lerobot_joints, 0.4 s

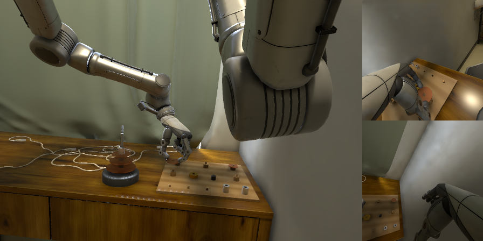R joints 34 -9 -33 113 -15 -116 35, 562 13 370, 0 0 -100, 100 0 0, 104, tips 9 -10 133, 25 112 135, 7 113 135, -11 113 131. L joints 29 49 -53 91 91 -51 -48, 527 236 61, -16 -7 -98, -25 97 -2, 22, tips 15 -22 123, 18 -74 124, 7 -48 68, -11 -46 61. Torso joints 887. Camera 26 -244 323, 72 67 -18, 68 -73 7
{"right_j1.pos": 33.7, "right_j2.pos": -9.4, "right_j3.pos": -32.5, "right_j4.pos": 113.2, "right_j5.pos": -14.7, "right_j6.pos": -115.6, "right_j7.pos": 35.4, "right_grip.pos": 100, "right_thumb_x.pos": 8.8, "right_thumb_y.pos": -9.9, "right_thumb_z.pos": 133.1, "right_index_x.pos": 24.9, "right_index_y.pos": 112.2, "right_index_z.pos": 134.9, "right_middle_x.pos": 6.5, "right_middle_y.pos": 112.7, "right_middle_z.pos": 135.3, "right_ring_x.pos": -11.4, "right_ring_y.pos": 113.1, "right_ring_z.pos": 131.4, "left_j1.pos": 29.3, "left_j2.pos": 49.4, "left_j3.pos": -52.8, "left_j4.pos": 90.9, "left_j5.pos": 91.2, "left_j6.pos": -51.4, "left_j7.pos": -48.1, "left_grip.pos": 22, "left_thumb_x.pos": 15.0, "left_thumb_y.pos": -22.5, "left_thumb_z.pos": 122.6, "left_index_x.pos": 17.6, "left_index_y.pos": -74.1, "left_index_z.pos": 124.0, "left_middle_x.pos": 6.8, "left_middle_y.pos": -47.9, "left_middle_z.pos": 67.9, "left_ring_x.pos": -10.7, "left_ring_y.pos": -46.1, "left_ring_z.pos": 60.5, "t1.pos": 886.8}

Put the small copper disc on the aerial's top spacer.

{"right_j1.pos": 33.7, "right_j2.pos": -9.4, "right_j3.pos": -32.6, "right_j4.pos": 113.2, "right_j5.pos": -14.8, "right_j6.pos": -115.6, "right_j7.pos": 35.4, "right_grip.pos": 100, "right_thumb_x.pos": 8.8, "right_thumb_y.pos": -9.9, "right_thumb_z.pos": 133.1, "right_index_x.pos": 24.9, "right_index_y.pos": 112.2, "right_index_z.pos": 134.9, "right_middle_x.pos": 6.5, "right_middle_y.pos": 112.7, "right_middle_z.pos": 135.4, "right_ring_x.pos": -11.4, "right_ring_y.pos": 113.0, "right_ring_z.pos": 131.4, "left_j1.pos": 28.3, "left_j2.pos": 56.0, "left_j3.pos": -50.8, "left_j4.pos": 101.0, "left_j5.pos": 91.5, "left_j6.pos": -52.8, "left_j7.pos": -42.3, "left_grip.pos": 7, "left_thumb_x.pos": 16.1, "left_thumb_y.pos": -31.8, "left_thumb_z.pos": 120.4, "left_index_x.pos": 19.2, "left_index_y.pos": -65.0, "left_index_z.pos": 120.8, "left_middle_x.pos": 6.8, "left_middle_y.pos": -48.0, "left_middle_z.pos": 67.7, "left_ring_x.pos": -10.6, "left_ring_y.pos": -46.2, "left_ring_z.pos": 60.4, "t1.pos": 886.9}
